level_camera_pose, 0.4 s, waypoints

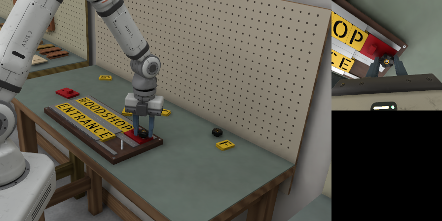R -36 600 1079, 1 100 0, 99 -1 -16, 34. Base. Camera 651, 2 43 90, 100 -6 0
R491650520501600500599499484034 B500500500

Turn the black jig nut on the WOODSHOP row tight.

R491650520501600501539500408027
